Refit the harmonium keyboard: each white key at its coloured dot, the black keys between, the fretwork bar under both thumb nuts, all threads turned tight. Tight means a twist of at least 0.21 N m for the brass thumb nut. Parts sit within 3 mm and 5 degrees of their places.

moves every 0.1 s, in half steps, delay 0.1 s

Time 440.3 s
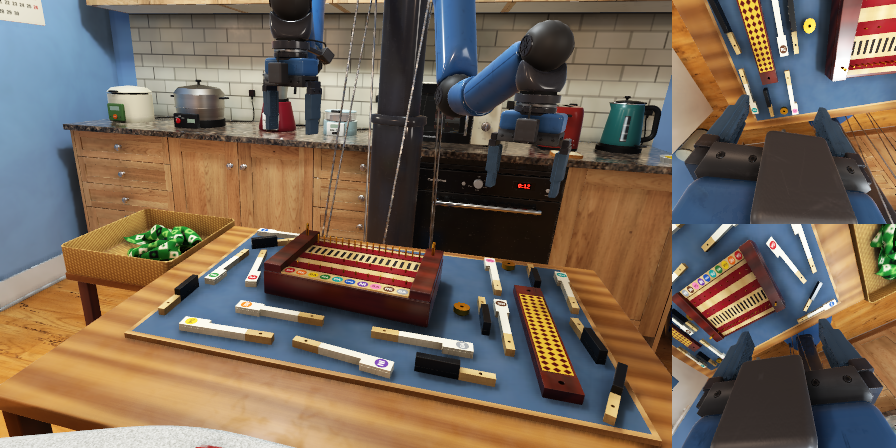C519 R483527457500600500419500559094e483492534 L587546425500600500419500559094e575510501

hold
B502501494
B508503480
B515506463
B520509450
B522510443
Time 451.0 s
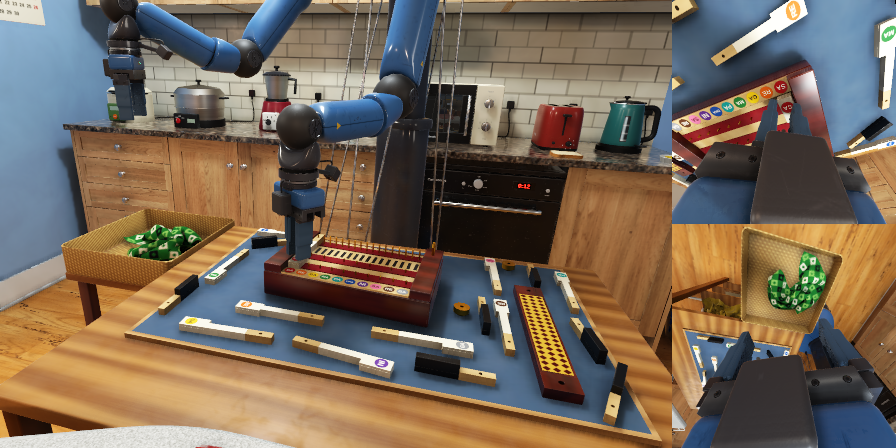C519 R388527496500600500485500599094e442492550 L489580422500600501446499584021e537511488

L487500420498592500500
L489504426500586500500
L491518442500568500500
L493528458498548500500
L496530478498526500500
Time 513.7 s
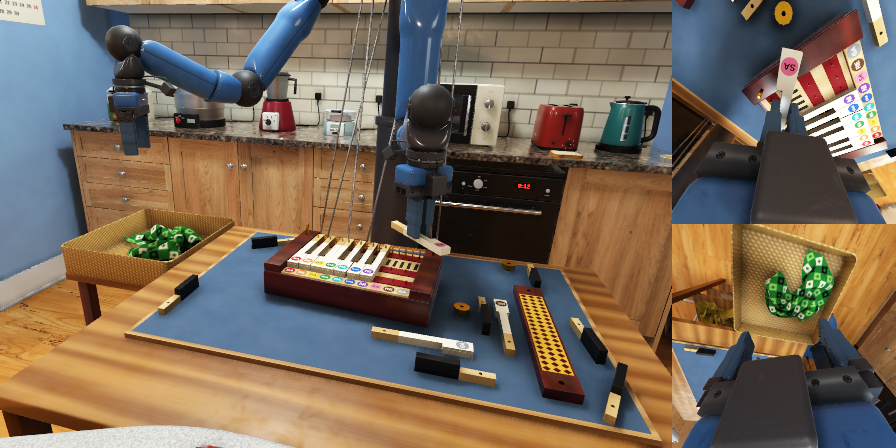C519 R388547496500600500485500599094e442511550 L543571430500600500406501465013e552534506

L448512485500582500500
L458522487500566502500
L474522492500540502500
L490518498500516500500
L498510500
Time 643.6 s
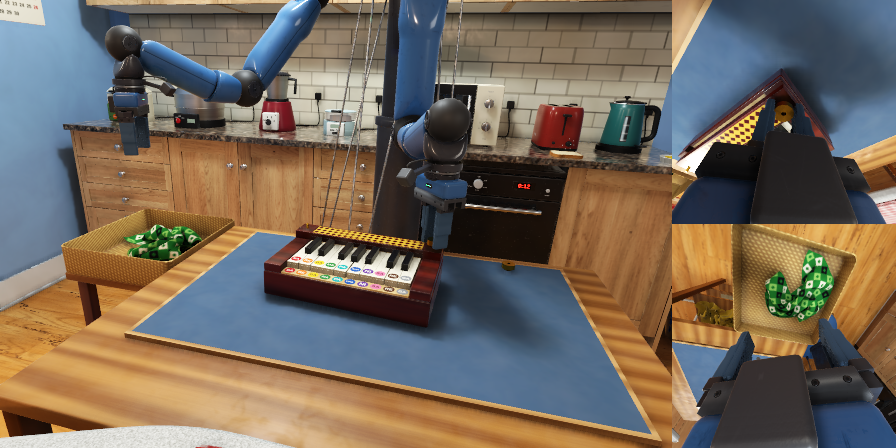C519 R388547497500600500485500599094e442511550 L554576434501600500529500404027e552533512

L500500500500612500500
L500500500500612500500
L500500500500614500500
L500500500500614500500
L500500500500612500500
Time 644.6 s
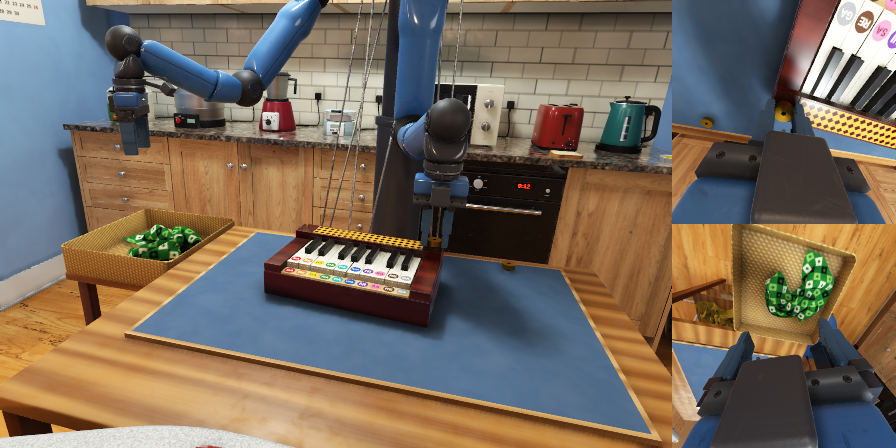C519 R388547497500600500485500599094e442511550 L554576434500600500405500532027e552533513

L500500498500614500500
L498500500500614500500
L498500500500614500500
L498500500500614502500
L498500500500612502500
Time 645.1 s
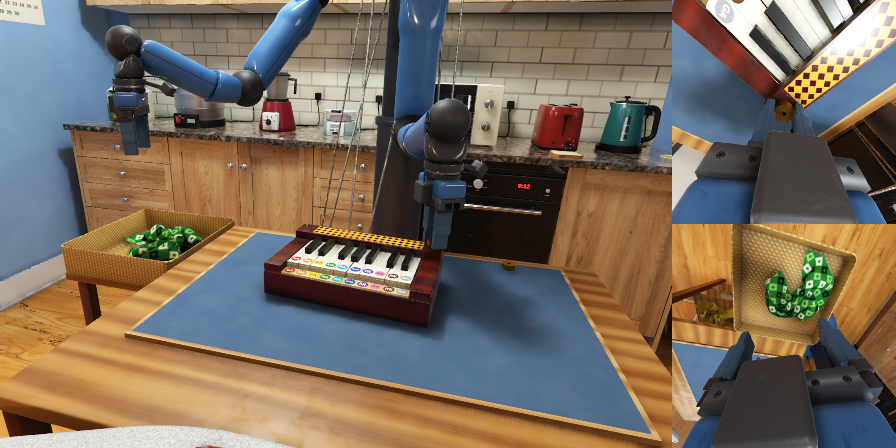C519 R388547496500600500485500599094e442511550 L554576434500600500484500599027e552533513

L498500500500612500500
L498500500500614500500
L498500500500614500500
L498500500500606500510
L498500500500566500508
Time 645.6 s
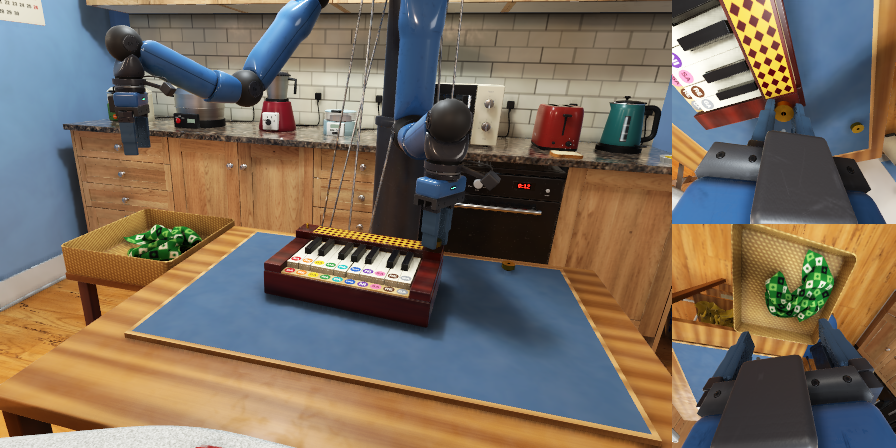C519 R388547496500600500485500599094e442511550 L554576434500600500580500560027e552533513

L500500500500522500500
hold
hold
hold
L500500502500492500500
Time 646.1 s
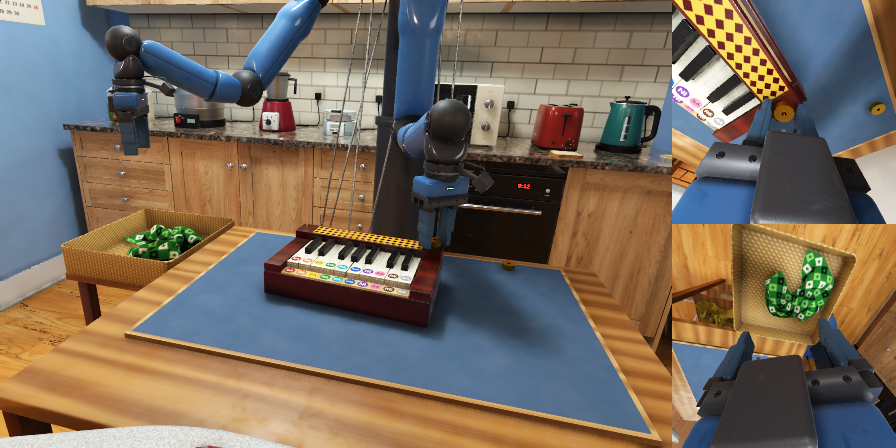C519 R388547497500600500485500599094e442511550 L554576434500600500590500544035e552533513

L500500502500452500500
L500500500500408500500
L500500500500390500500
L500500500500388500500
L500500500500386500500
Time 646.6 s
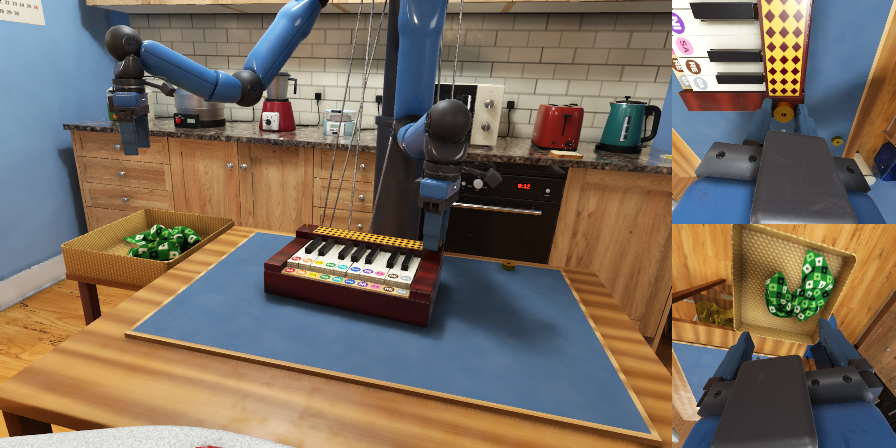C519 R388547496500600500485500599094e442511550 L554577434500600500541500591035e552533513

L500498500500386500500
L500498500500388500500
L500500500500388500500
L500500500500386500500
L500500500500386500500
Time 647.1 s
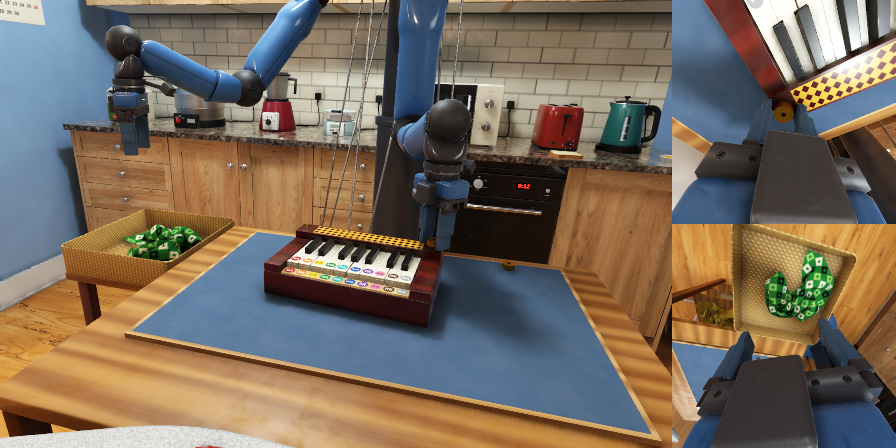C519 R388547496500600500485500599094e442511550 L554577434500600500438500579035e552533513

L500500500500388500500
L502500500500388500500
L502498502500386500500
L500498502500386500500
L500500500500386500500
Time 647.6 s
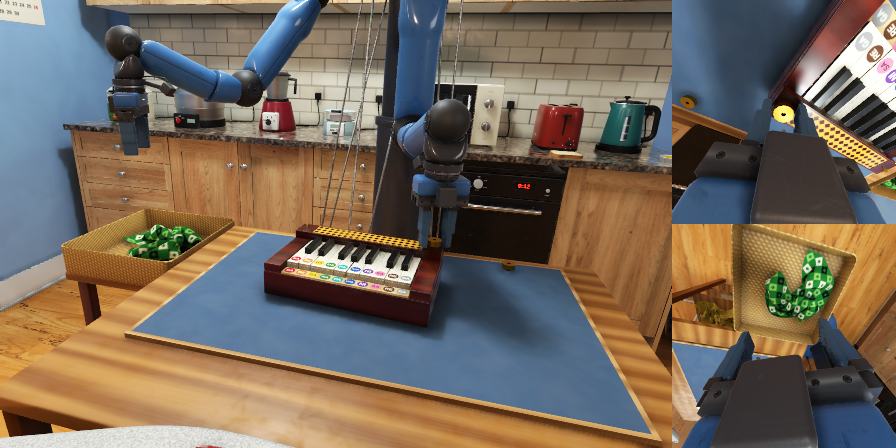C519 R388547496500600500485500599094e442511550 L554576434500600500402500481035e552533513

L500500500500386500500
L500500500500388500500
L500500500498388500500
L500500500498386500500
L500498500500386500500
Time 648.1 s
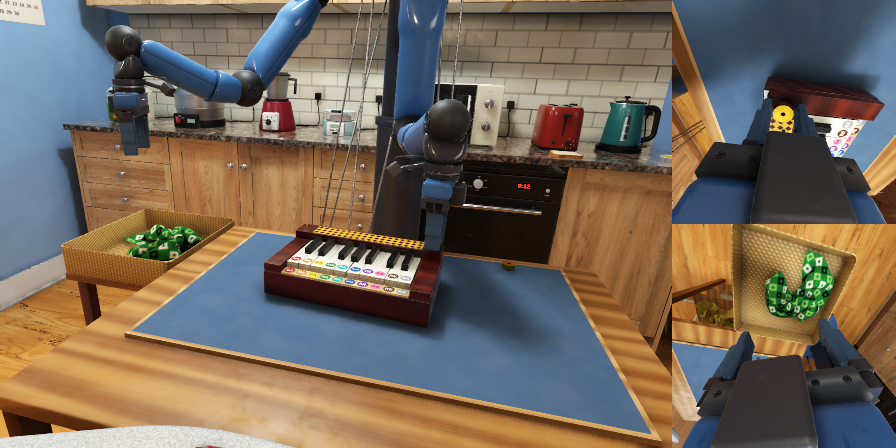C519 R388547496500600500485500599094e442511550 L554577434501600500471500404035e552533513

L500498500500388500500
L500500500500388500500
L500500502500386500500
L500500500500394500483
L500500500500436500500
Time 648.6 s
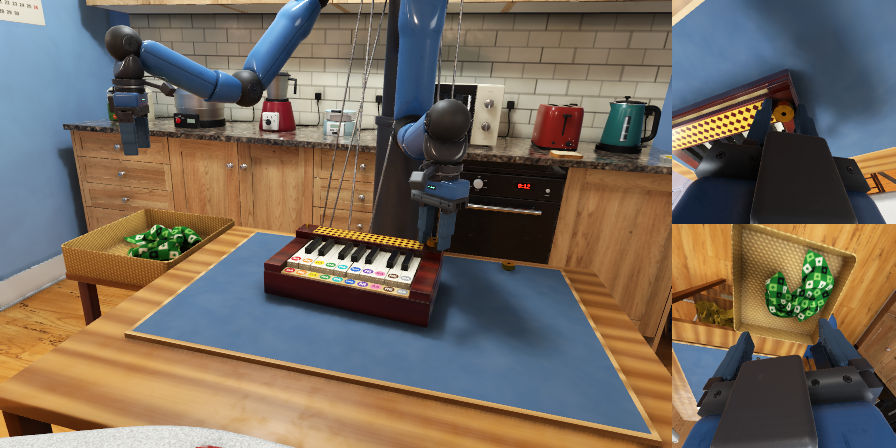C519 R388547496500600500485500599094e442511550 L554576434500600501571500430035e552533512

L500500500500478500500
hold
hold
hold
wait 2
L500498502500548500500
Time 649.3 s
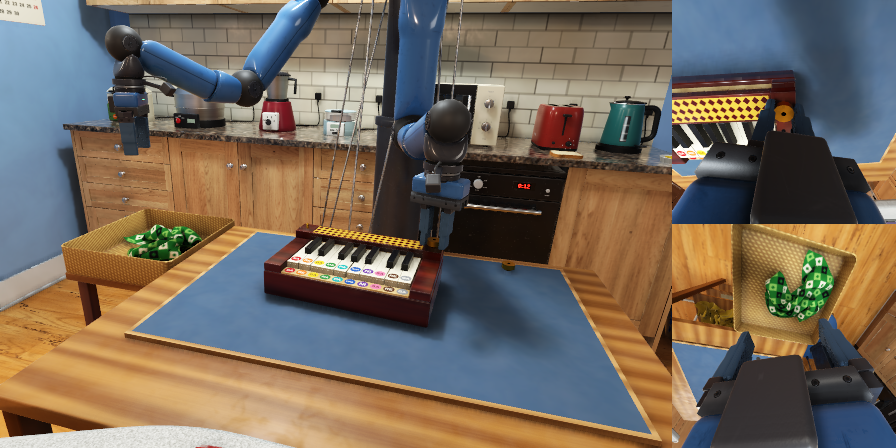C519 R388547496500600500485500599094e442511550 L554577434500600501583500444027e552533512

L500500502500598500500
L500500500500612500500
L500500500500612500500
L502500500500614500500
L502500500500614500500
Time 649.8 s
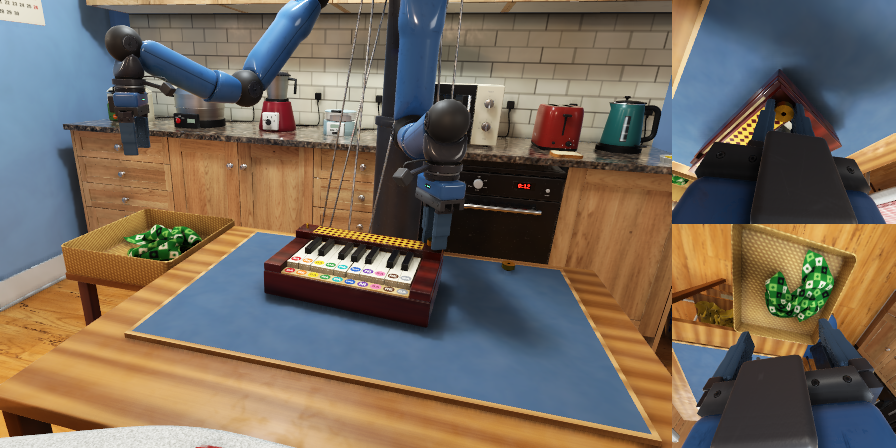C519 R388547497500600500485500599094e442511550 L554577434501600500518500402027e552533513

L500500500500612500500
L500500500500612500500
L500500500500614500500
L500500500500614500500
L500500498500612500500
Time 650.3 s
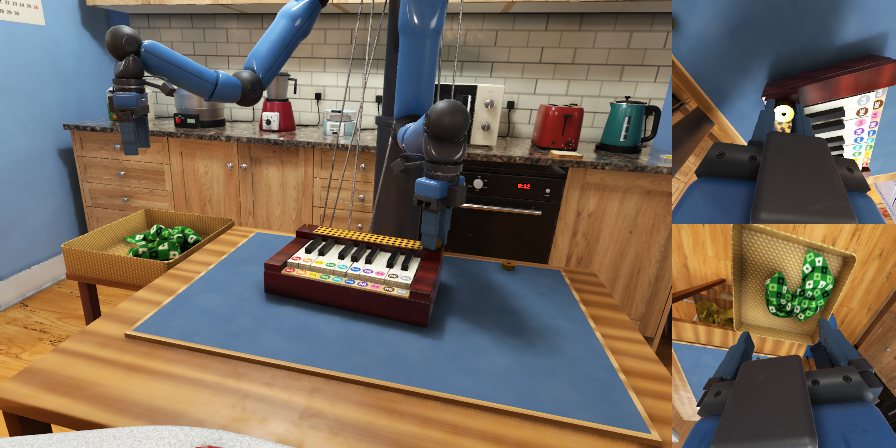C519 R388547497500600500485500599094e442511550 L554577434500600499421500439027e552533513

L500500498502612500500
L500500498500614500500
L500500498500614500500
L500500498500614500500
L500500498500614500500
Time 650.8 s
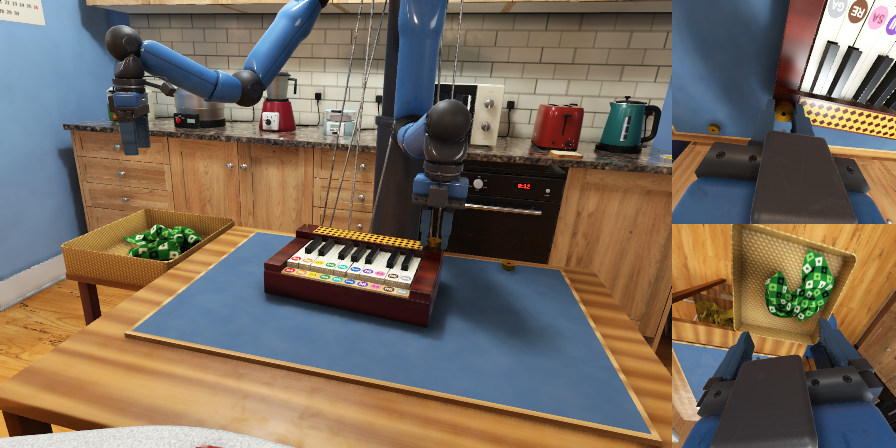C519 R388547497500600500485500599094e442511550 L554577434500600500409500542027e552533513

L498500498500614500500
L498500500500612500500
L498500500500614500500
L498500500500614500500
L498500500500612500500
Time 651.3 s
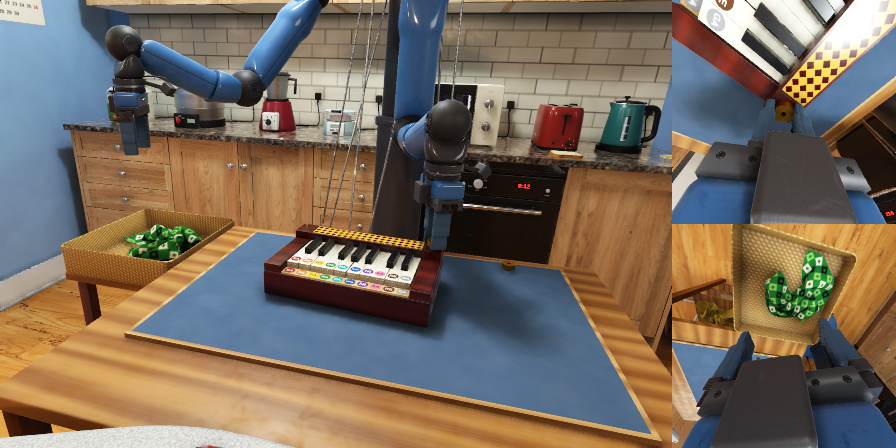C519 R388547496500600500485500599094e442511550 L554577434500600500495500600027e552533513

L498500500500614500500
L498500500500614500500
L498500500500606500510
L498500500500564500508
L498500502500522500500
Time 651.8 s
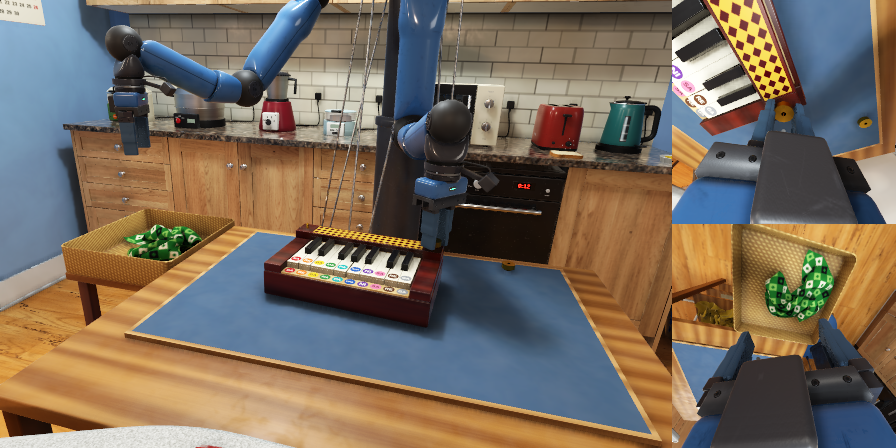C519 R388547496500600500485500599094e442511550 L554577434500600500585500553027e552533513

hold
L500500500
hold
L500500500500492500500
L500500500500452500500
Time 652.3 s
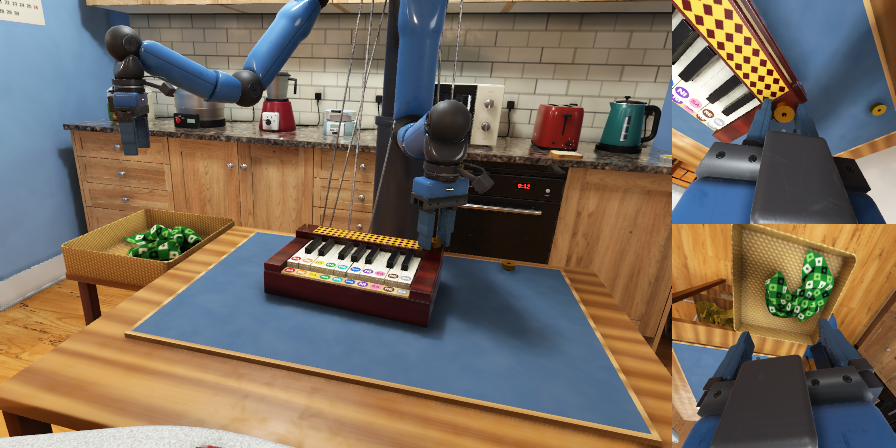C519 R388547497500600500485500599094e442511550 L554577434500600500590500544035e552533513

L500498502500410500500
L500498502500392500500
L500500500500390500500
L500500500500390500500
L500500500500388500500
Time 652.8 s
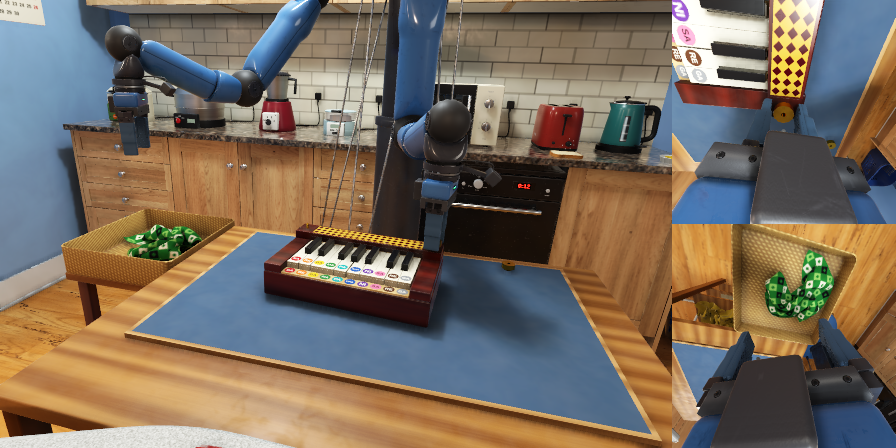C519 R388547496500600500485500599094e442511550 L554577434500600500532500595035e552533513

L502500500500388500500
L502500500500390500500
L500498500500390500500
L500498500500388502500
L500500500500388502500
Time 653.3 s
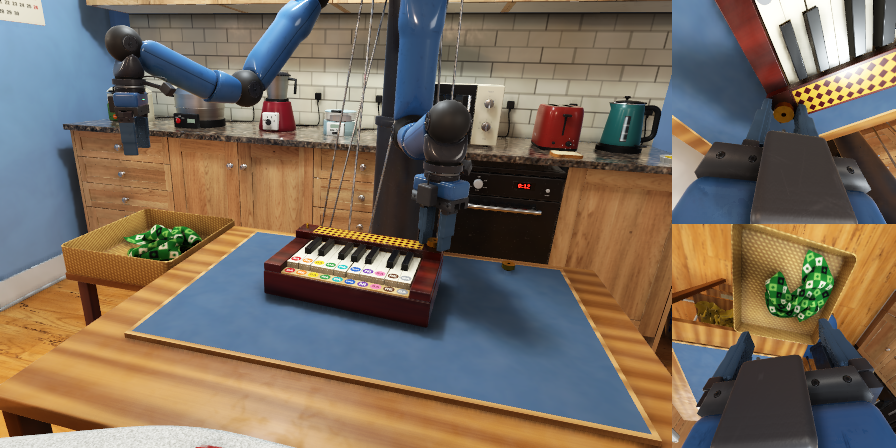C519 R388547496500600500485500599094e442511550 L554577434500600500432501574035e552533513

L500500500500388500500
L500500500500390500500
L500500500500390500500
L500500502500390500500
L500498502500390500500
